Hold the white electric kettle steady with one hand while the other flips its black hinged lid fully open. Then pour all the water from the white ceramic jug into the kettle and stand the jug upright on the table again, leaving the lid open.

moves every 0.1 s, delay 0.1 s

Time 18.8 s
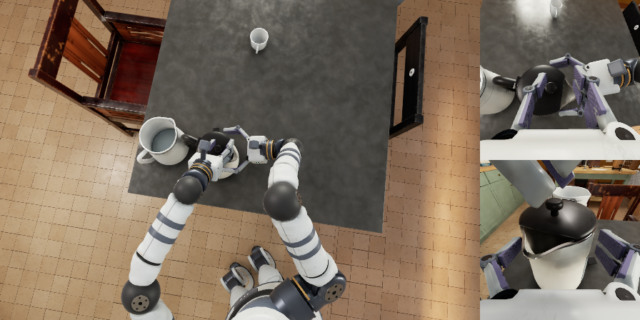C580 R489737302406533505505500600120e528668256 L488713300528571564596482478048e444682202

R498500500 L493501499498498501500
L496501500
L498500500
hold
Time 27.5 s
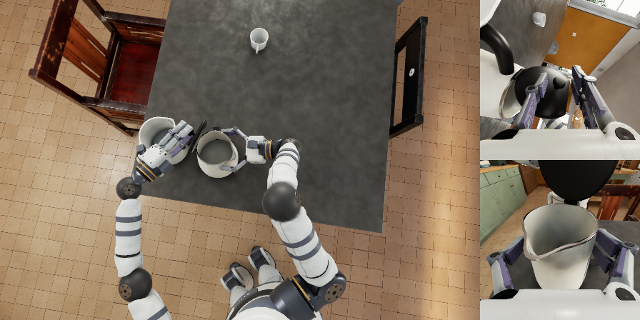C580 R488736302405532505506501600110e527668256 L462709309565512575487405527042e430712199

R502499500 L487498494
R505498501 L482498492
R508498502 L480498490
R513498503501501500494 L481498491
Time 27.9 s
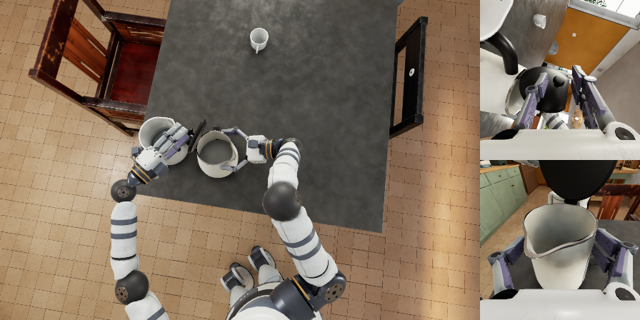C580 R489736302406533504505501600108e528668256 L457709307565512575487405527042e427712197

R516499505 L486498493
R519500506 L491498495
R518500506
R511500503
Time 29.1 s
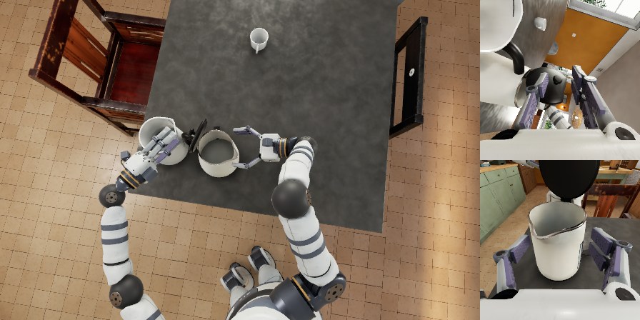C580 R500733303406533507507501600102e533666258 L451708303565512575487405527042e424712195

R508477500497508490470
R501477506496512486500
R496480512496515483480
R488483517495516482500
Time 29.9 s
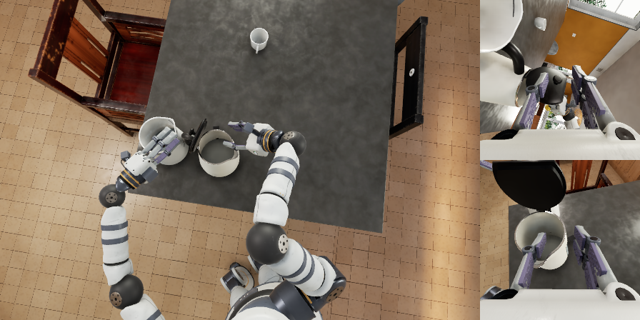C580 R495719311432567529540502591050e518657234 L451708303565512575487405527042e424712195

R486499512499507493500e494503495
R492500506e498501498
hold
hold
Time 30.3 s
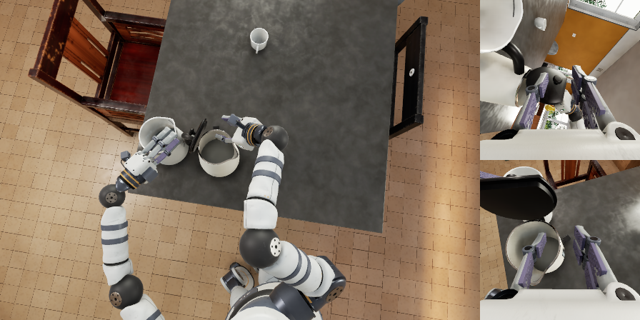C580 R490719315440573533548500588050e514659232 L451708303565512575487405527042e424712195

hold
hold
R500503501
R500508501e504498503
R500516501e506497505
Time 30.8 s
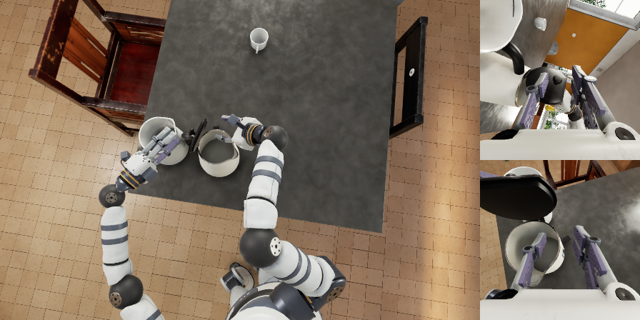C580 R490720315440573533548500588050e514659232 L451708303565512575487405527042e424712195

R499522501e505500508
R498526502e505502511
R498529502499501499500e506502512
R499527502
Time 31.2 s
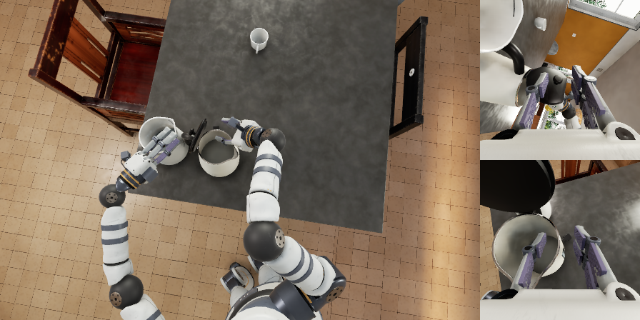C580 R490728316440573533548500588050e516659235 L451708303565512575487405527042e424712195

R500525501
R500520501
R499513500
R499505500
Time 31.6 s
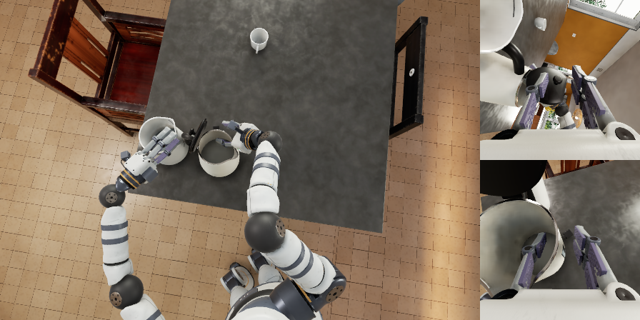C580 R489738317440574532548500588050e517661240 L451708303565512575487405527042e424712195

R500502500
hold
R500500500500500500460
R500499500500500500460
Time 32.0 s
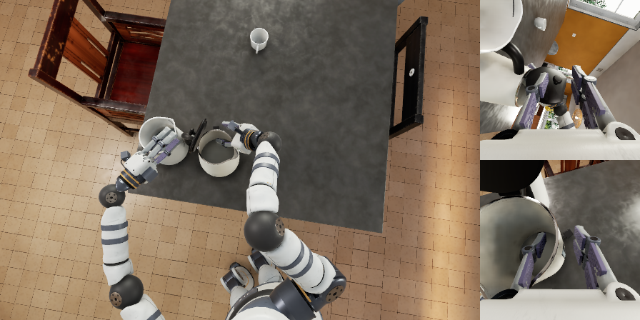C580 R489739317441574533548500588050e517662240 L451708303565512575487405527042e424712195

R500499500500500500460
hold
hold
R500500500500500500460
hold
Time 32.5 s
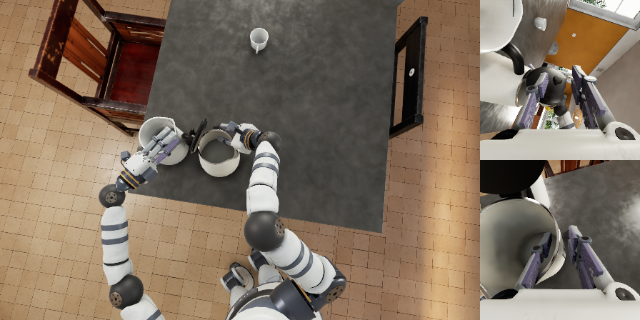C580 R489738316441574533548500588018e517661240 L451708303565512575487405527042e424712195

hold
hold
R500500500
R501499500
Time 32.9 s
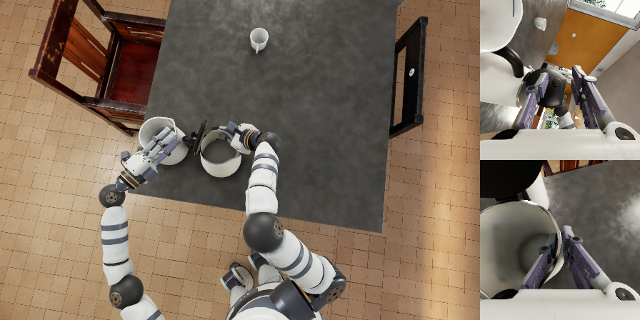C580 R489738317442574534548498588010e516661239 L451708303565512575487405527042e424712195

R503498501498499502500
R507497502498497502500
R512497503498495502500
R515497504499493502500
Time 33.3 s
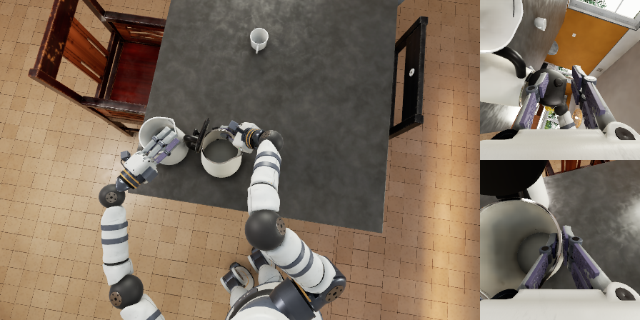C580 R491738317441574531546499589008e517661241 L451708303565512575487405527042e424712195

R516497505499490502500
R514497506499489501500
R512498506499489501500
R509499504500492502500
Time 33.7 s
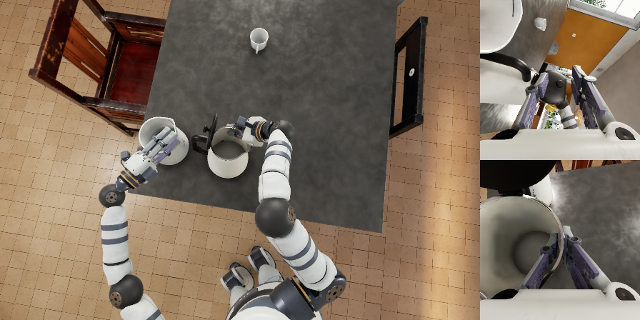C580 R497738319437574522532499595006e523662247 L451708304565512575487405527042e424712195

R507499502499494502500
R504499501499497502500
hold
R500500499
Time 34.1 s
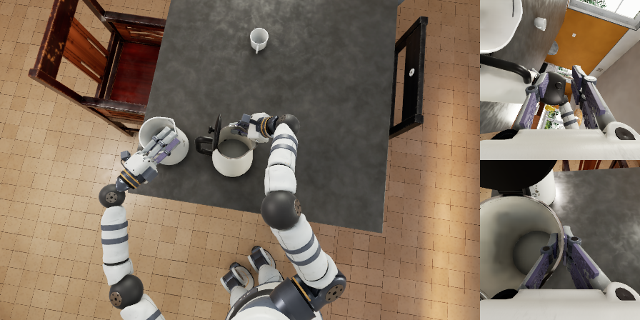C580 R499738321435574518525499597006e526663252 L451708303565512575487405527042e424712195

hold
hold
R501500499498499502500
hold
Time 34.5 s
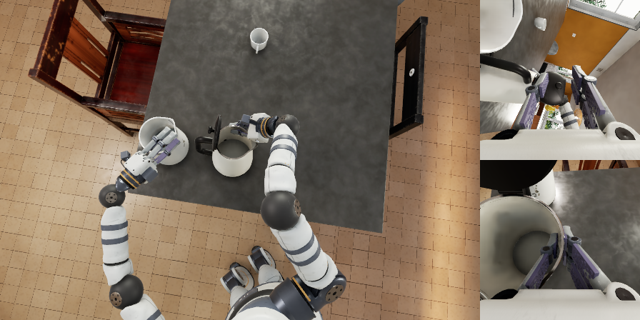C580 R499738321435574518525498597006e526663251 L451708303565512575487405527042e424712195

hold
R499500498499500501500
R498500497500500500500
R497500495501500499500
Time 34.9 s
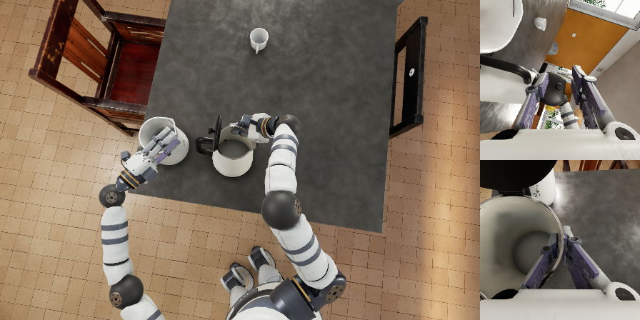C580 R499738320435574518524498597006e526663252 L451708303565512575487405527042e424712195

R496500494502500499500
R496500493503500499500
R496500493502500499500
R497500495501500499500
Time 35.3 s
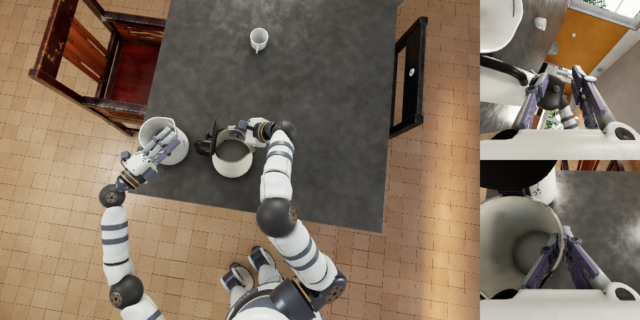C580 R498738318438575523524491597006e523662247 L451708303565512575487405527042e424712195

R497502497500500500540
R499502498499499501540
R499502499498499501540
R498502500498500500540
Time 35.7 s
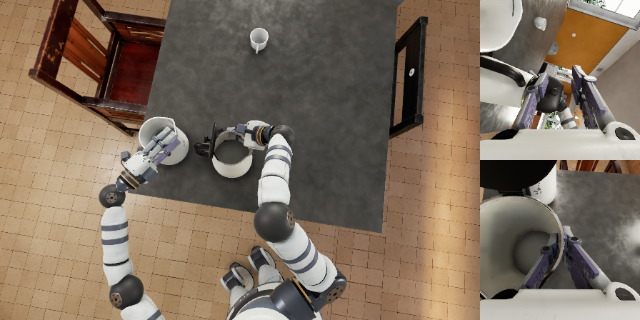C580 R497738317438575525524488596006e522661245 L451708303565512575487405527042e424712195

R498502499498500500540
R499500500499500501538
R501499500
hold
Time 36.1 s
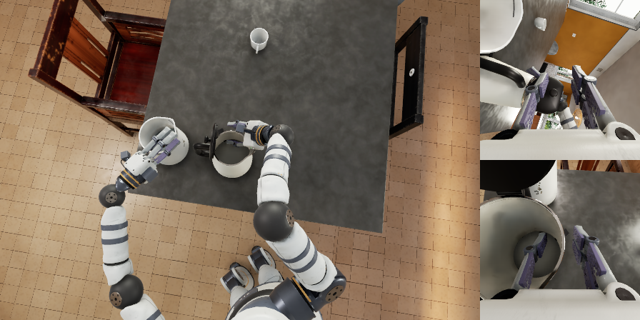C580 R497738317438575524524489596046e522661245 L451708303565512575487405527042e424712195

hold
R500496500 L500501501501500502500
R500490500 L500501501502500505503
R501481500 L499503502503500510500
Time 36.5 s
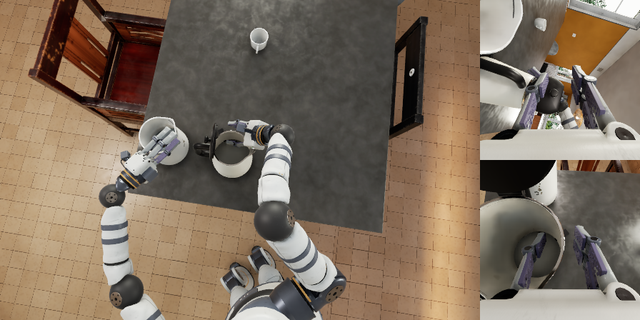C580 R497738317438575524524490596050e522661246 L451708304565513575488404526042e424712195

R502473499499500500512 L498505503504499515504
R504465499 L497507505505499521500
R508462499498499500520 L497508506507500526503
R519467498495498500500 L497508507507501529500
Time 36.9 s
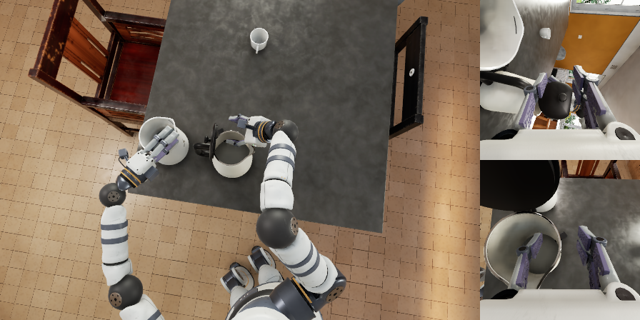C580 R498726316438575523524490597065e523657242 L450710305561522576510403520047e425710195

R531476497491498500524 L497509507507501529500
R545487495488498501500 L497508506507501530500
R555497493487498501522 L498508505506503530503
R560506492487498500500 L498508505505504530500
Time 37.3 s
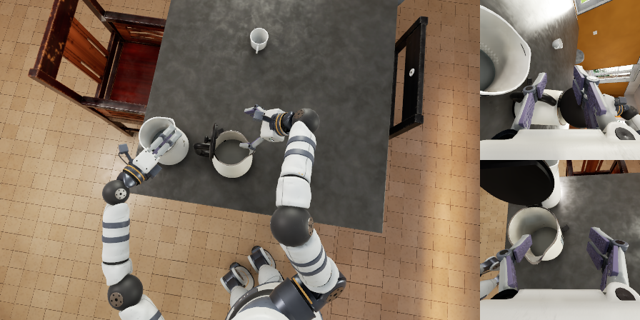C580 R511718315437577512522502598100e531654244 L449714307550537578548413510050e426705196

R561512492488500499513 L499508505504504529500
R560517491489501499500 L498507504504505529500
R560520490491502498500e526509519 L498507503503506530500
R558523490494503498500e519512518 L499507503502507530500
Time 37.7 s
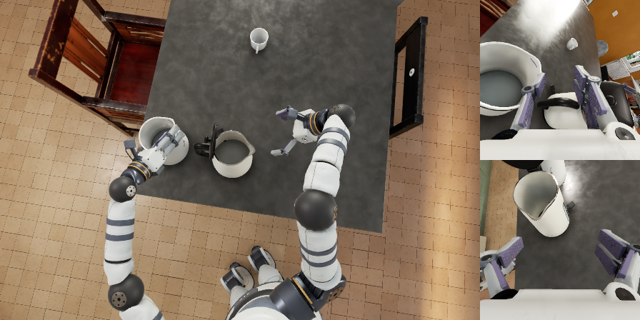C580 R535722311437578501522517596120e544655252 L448717309538550578579439501051e429700198

R557527490495505497500 L499507503501507529500
R556530490497506497500 L499506503500507529500
R554531490498506497500 L500505502499507527500
R549530491499506497500 L500505501499507524500
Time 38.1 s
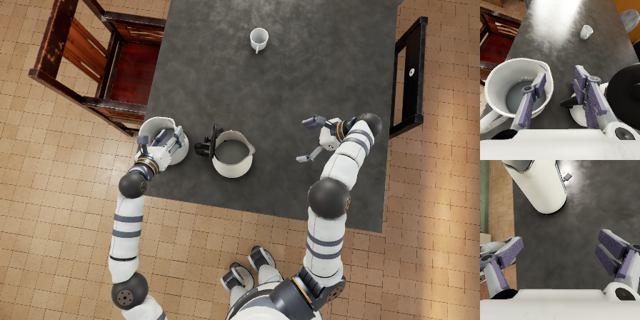C580 R557732307440580500529522593120e552659258 L448720310523562575596474492051e433695200

R541526492500506497500 L499504501499506519500
R528519494 L499503501499504513500
R517512496500503498500 L499501500499502508500
R508507498 L500501500499501504500
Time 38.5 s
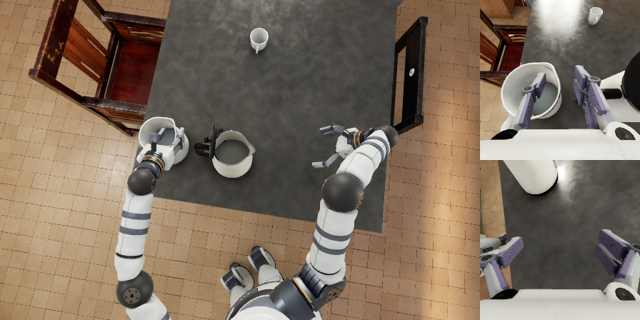C580 R571741304442581504535521591120e561662261 L447721311513567573599498485051e437693202

R503503499500501499500
hold
hold
hold
L500503500
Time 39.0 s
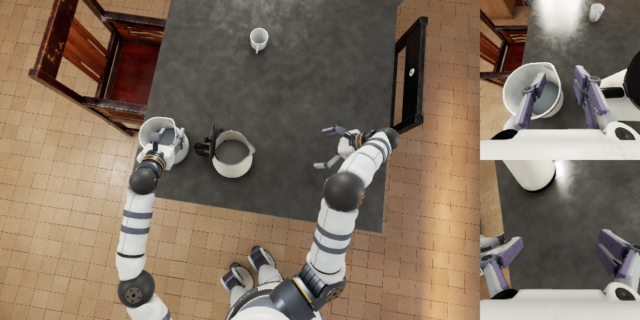C580 R573742304443582505537521591120e562663262 L448721311512568573599500484051e438692202

L500508501
L500516501
L499523502
L499528502
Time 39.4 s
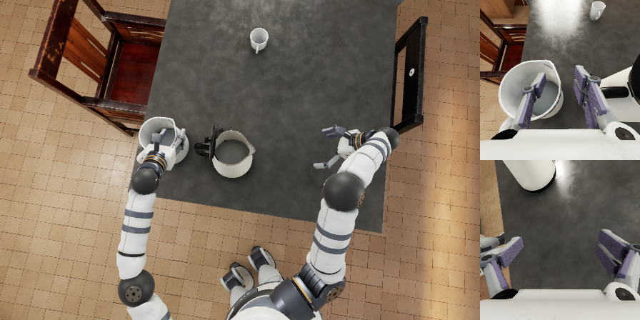C580 R573742304443582505537521591120e562663262 L448725311512568573599500484051e437694202

L499529503501500500500
L500529503
L499526502
L500520502
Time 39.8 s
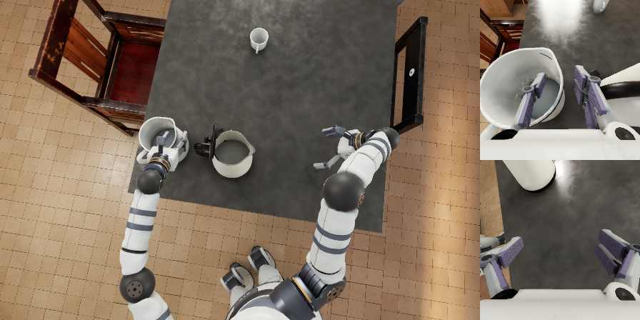C580 R573742304443582505537521591120e562663262 L447737312512567573599500484051e436699203

L500513501
L500506501
hold
hold
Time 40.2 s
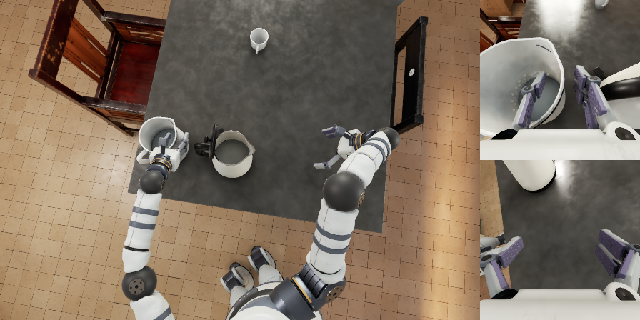C580 R573742304443582505537521591120e562662262 L447741313512567573599500484051e436702203

L500500500500500500460
L500500500500500500460
L500500500500500500460
hold
L500500500500500500460
L500500500500500500471
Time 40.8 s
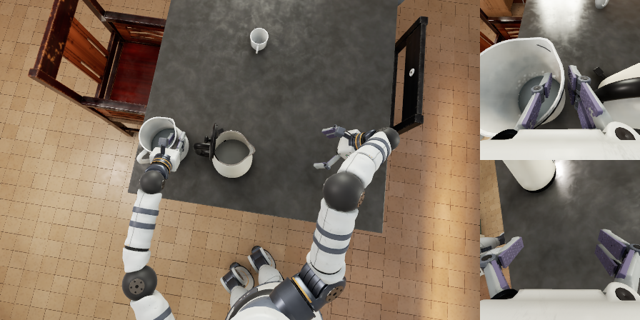C580 R573742304443582505537521591120e562663262 L447741313512567573599500484017e436703203

hold
hold
L499500500
L499496500
